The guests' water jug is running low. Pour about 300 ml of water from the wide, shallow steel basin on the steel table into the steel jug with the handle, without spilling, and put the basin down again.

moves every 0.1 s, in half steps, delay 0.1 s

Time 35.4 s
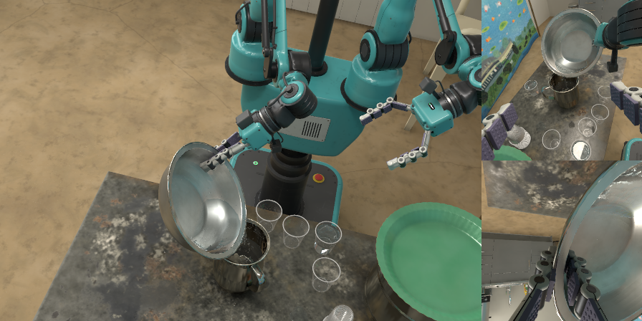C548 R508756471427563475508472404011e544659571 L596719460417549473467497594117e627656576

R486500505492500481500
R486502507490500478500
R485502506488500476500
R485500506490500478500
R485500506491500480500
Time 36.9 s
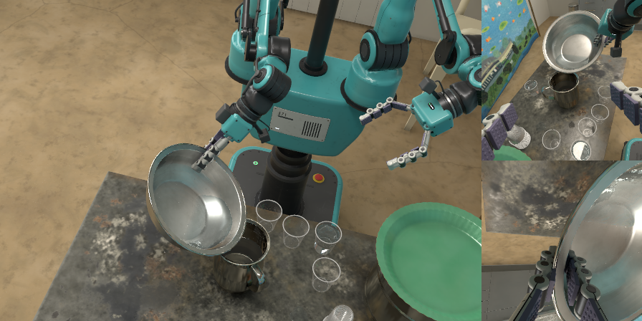C548 R504757471443577472501466406011e540657579 L595719460417549473467497594117e627656576

hold
hold
hold
hold
hold
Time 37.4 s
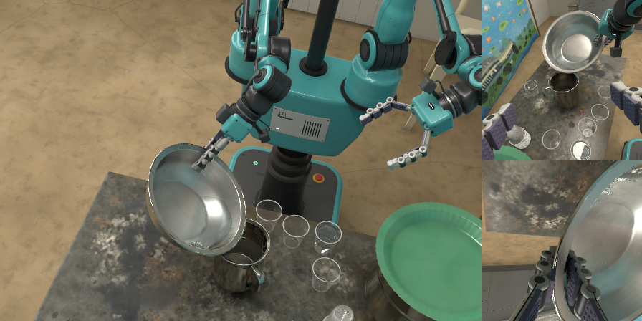C548 R504757471443577472501466406011e540657579 L595719460417549473467497594117e627656576

hold
hold
hold
hold
hold
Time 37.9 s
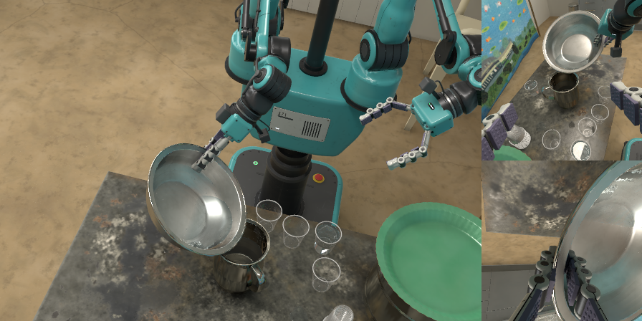C548 R504757471443577472501466406011e540657579 L595719460417549473467497594117e627656576

hold
hold
hold
hold
hold
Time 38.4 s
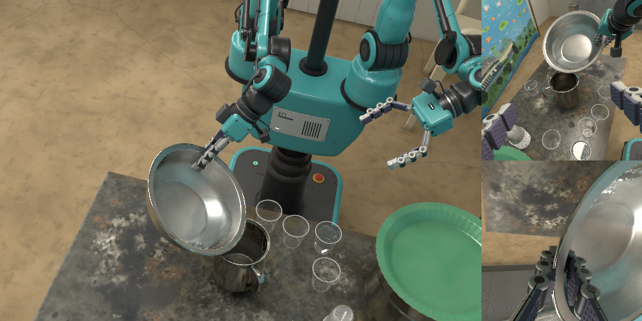C548 R504757471443577472501466406011e540657579 L595719460417549473467497594117e627656576

hold
hold
hold
hold
hold
